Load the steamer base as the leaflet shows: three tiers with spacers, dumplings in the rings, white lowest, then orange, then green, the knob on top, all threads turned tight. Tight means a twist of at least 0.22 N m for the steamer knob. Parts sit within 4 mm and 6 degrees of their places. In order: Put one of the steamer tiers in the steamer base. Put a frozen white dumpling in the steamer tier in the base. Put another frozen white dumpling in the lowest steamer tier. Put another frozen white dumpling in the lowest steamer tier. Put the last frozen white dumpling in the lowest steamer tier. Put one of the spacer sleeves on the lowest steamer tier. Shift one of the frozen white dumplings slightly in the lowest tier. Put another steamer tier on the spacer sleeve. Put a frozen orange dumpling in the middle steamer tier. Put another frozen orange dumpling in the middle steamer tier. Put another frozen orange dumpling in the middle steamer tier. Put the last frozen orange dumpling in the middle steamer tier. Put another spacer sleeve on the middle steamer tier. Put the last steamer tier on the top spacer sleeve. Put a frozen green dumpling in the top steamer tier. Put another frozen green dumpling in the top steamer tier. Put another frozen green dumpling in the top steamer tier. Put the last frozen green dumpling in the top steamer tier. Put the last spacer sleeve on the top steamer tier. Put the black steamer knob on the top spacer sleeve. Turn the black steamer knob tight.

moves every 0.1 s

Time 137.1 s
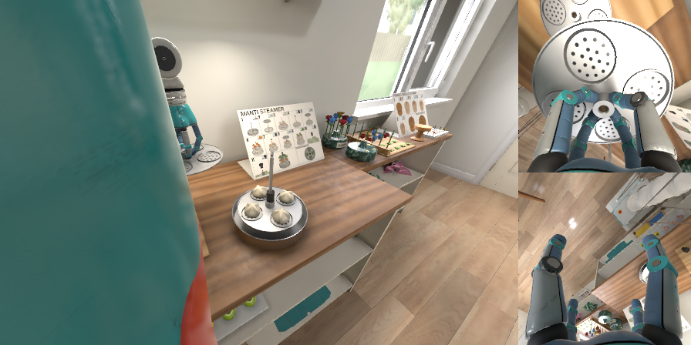C532 R583480256500600500449500586126t500427623i572500623m500572623r428500623e601458193 L453550360500600500446500584021t500518623i520500621m500483623r484500622e390501323 E560532

L533478506500517500500
L534479505500518500500
L534481503500518500500
L534483501500518500500
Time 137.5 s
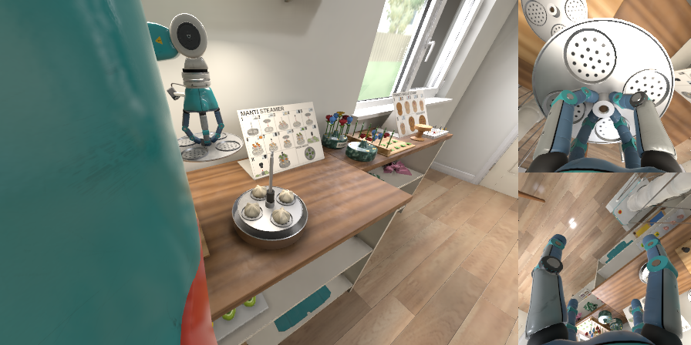C532 R583480256500600500449500586126t500427623i572500623m500572623r428500623e601458193 L467542362500600500470500595021t500518623i520500621m500483623r484500622e400496337 E560532

L535486498500518500500
L535489496500518499500
L536492493500518499500
L536495491500518500500
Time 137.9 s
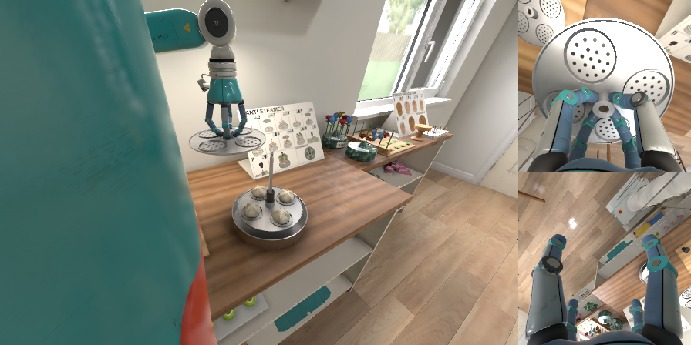C532 R583480256500600500449500586126t500427623i572500623m500572623r428500623e601458193 L483538361500600500497500600021t500518623i520500621m500483623r484500622e412491348 E560532

L537497489500518500500
L538499488500517499500
L537499487500517499500
L535499487500517499500
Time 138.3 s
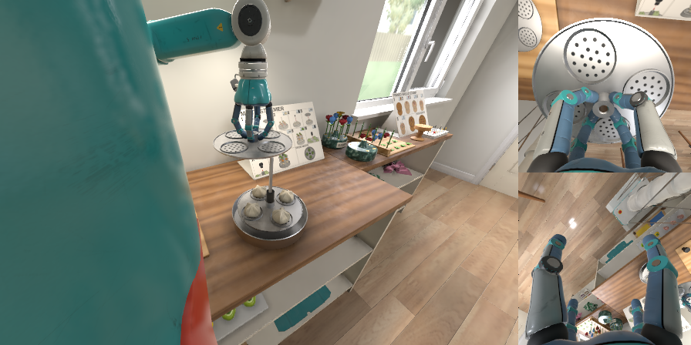C532 R583480256500600500449500586126t500427623i572500623m500572623r428500623e601458193 L499538356500600500523500597021t500518623i520500621m500483623r484500622e428493355 E560532

L528499490500514500500e529505508
L520499492500510500500e521495507
L512498495500506499500e512492505
L505498497e505497502
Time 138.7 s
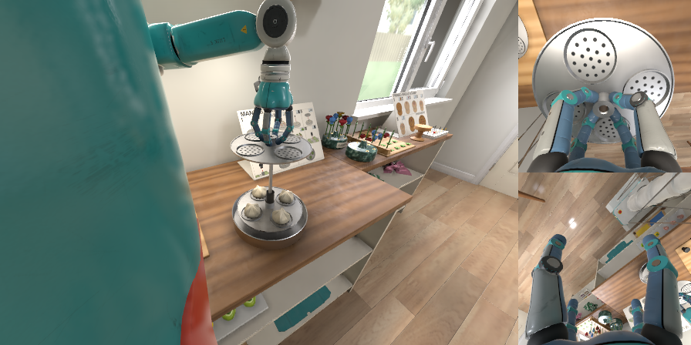C532 R583481256500600500449500586126t500427623i572500623m500572623r428500623e601459193 L509539353500600500539500592021t500518623i520500621m500483623r484500622e437494358 E560532

Lt500486493i488501495m499520490r516501492e502498501
L500498499
hold
Li488501495m499520489r516501491
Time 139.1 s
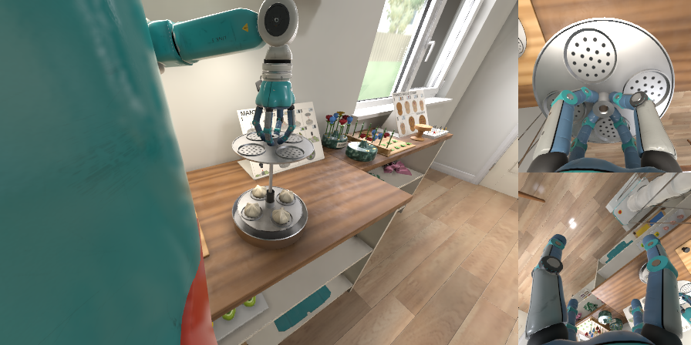C532 R583480256500600500449500586126t500427623i572500623m500572623r428500623e601458193 L510539352500600500539500592021t500518623i520500621m500483623r484500622e438493358 E560532

hold
hold
hold
L499498500
L499503500500501501500
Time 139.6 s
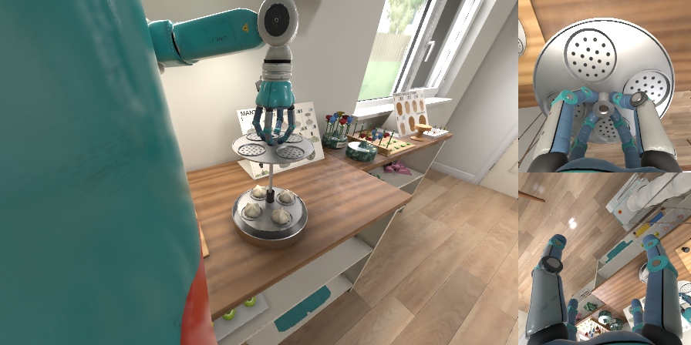C532 R583480256500600500449500586126t500427623i572500623m500572623r428500623e601458193 L510539353500600500539500592021t500518623i520500621m500483623r484500622e438493358 E560532

L499508500
L499509500500500501500
L499506500
L499504499i488501494m499520489r516501492
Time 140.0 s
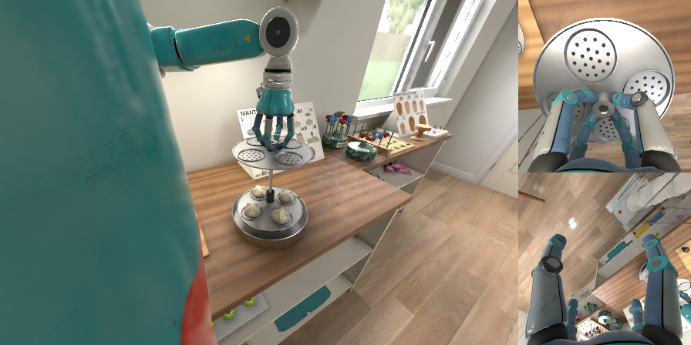C532 R583480256500600500449500586126t500427623i572500623m500572623r428500623e601458193 L510543353499600500539501592021t500518623i520500621m500483623r484500622e438495358 E560532

L499503499i488501494m499520489r516501492
L499501499i488501494m499520489r516501492
L500500499i488501495m499520489r516501492
Li488501495m499520489r516501492
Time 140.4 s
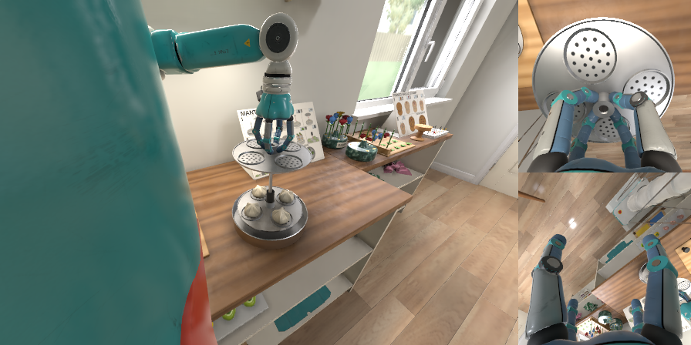C532 R583480256500600500449500586126t500427623i572500623m500572623r428500623e601458193 L510545353499600500539501592021t500518623i520500621m500483623r484500623e438496358 E560532

Li488501495m499520489r516501492
L499497500i488501494m499520489r516501491
Li488501494m499520489r516501491
Li488501494m498520489r516501491
Li488501495m498520489r516501492
L499500499t500487493i489501495m498518490r514501492
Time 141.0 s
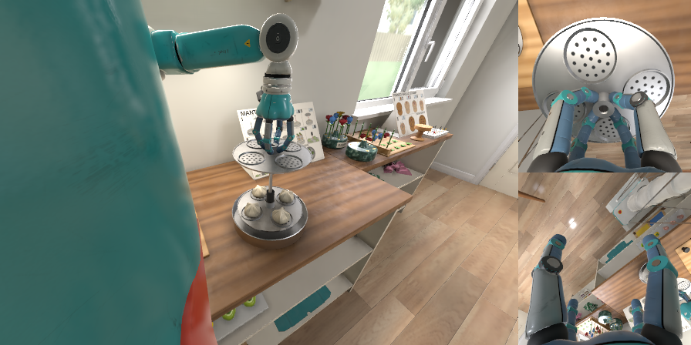C532 R583480256500600500449500586126t500427623i572500623m500572623r428500623e601458193 L510544353499600500539501592021t500518623i520500621m500483623r484500623e438496358 E560532

L499509499t500489495i492501497m498516492r512501494
L499517499500500499500t500490495i493501497m498514493r510502495
L499517499501501495500t500491496i494501498m498513494r509502496
L498514499503501491500i495501498m498512494r509502496
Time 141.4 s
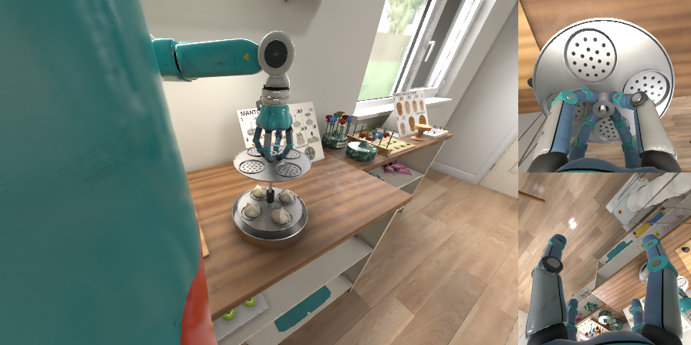C532 R583480256499600500449500586126t500427623i572500623m500572623r428500623e601458193 L510551353502600500540499592021t500518623i521500621m500483623r484500623e436498356 E560532

L497512499504501487500t500492496i496501498m498512494r508501496
L497512499505502484500i496501498m498511494r508501496
L498512499506502484500i496501498m498511494r508501496
L498512499506502483500i497501499m498511495r508502496
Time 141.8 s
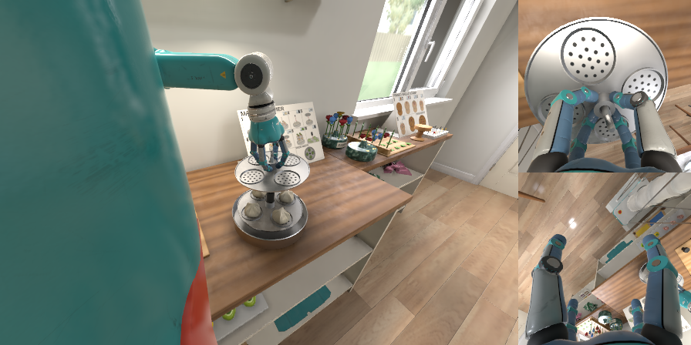C532 R583480256500600500449500586126t500427623i572500623m500572623r428500623e601458193 L509557353523597507540484590022t500518623i521500621m500483622r484500623e425499352 E560532

L498512498506502483500i497501499m498510496r508502496
L498512498506502484500i497501499m498510496r507502496
L498513499505502485500t500492496i497501499m498509496r507502496
L498515499505502486500i497502500m498509497r507502497
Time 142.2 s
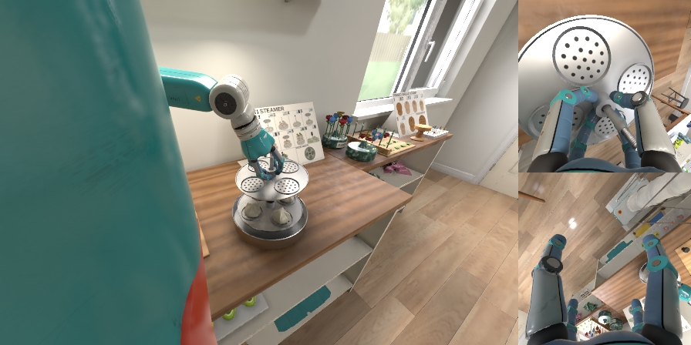C532 R583480256499600500449500586126t500427623i572500623m500572623r428500623e601458193 L509563353545588514537467587023t500519623i521500621m500483622r484500622e414502345 E560532

L499521499503503491500i497502500m498509497r507502497
L499526499501504497500i497502499m498509497r507502497
L500524499500503499500i497502499m498508497r507502497
L500517500500502500500i497502500m498508497r507502497
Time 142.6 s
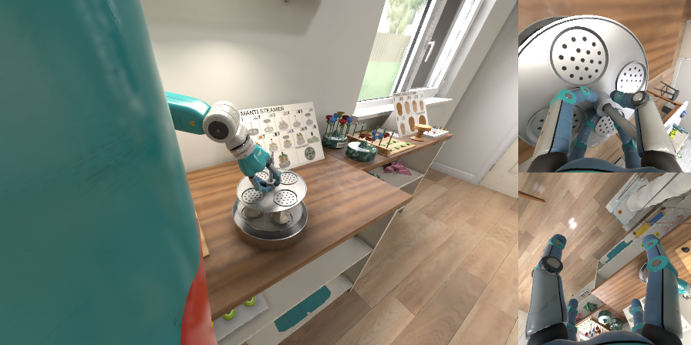C532 R583480256500600500449500586126t500427623i572500623m500572623r428500623e601458193 L509573353552584514538462584023t500520623i522500621m500483622r484500623e411508340 E560532

L500508499i497502500m498508497r507502497
Li497502500m498508497r506502497
L500500499t500490496i497502500m499508497r506502497
Li497502499m499508497r506502497
L500501500t500492497i498502500m499506498r505502498
Lt500497499i499501500m500502499r502501499
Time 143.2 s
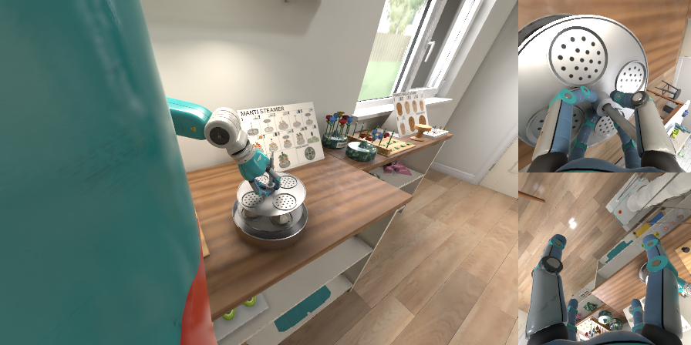C532 R583480256500600500449500586126t500427623i572500623m500572623r428500623e601458193 L509575353552584514539462584023t500520624i522500620m500483622r484500623e412509340 E560532

Lt500501500i501500500m500499500r499500500
Lt500502499i502500500m500498500r498500500
Lt500503500i504500501m500496501r497500500
Lt500504499i505500501m500495500r496500499
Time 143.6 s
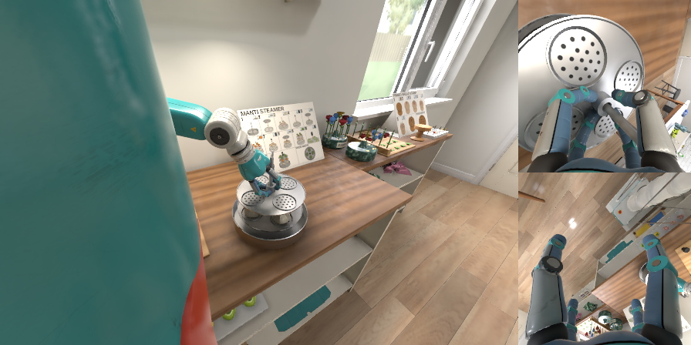C532 R583480256500600500449500586126t500427623i572500623m500572623r428500623e601458193 L509575353552584514539462584027t500523624i522500620m500482622r482500623e412509340 E560532

Li506500501m500495501r496500500
Li506500501m500495501
L499499499i506500501m500495501
L498490499i507500502m500494502
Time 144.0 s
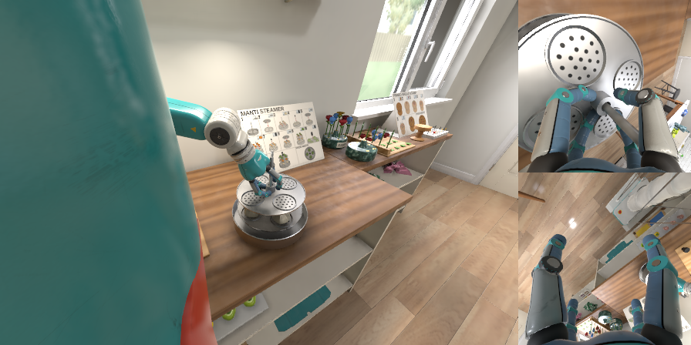C532 R583480256500600500449500586126t500427623i572500623m500572623r428500623e601458193 L509575352552584514539462584033t500526623i525500620m500479622r478500623e412509340 E560532

L494480499
L480478495500499500500i502500501r497500500
L466482491499498500500i498500501m500499500
L459482489495494501500i496500501r497500500e471463490
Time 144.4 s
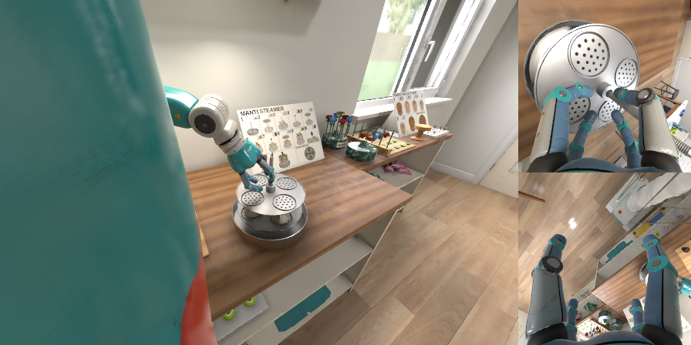C532 R583480256499600500449500586126t500427623i572500623m500572623r428500623e601458193 L501567351552584514538463585038t500526623i530500622m500475623r476500623e404500339 E560532

L458480490492489503500i496500501e472460489
L461483494491486504500e475465487
L463489500491485504500e478470486
L463498509491485504500r499500500
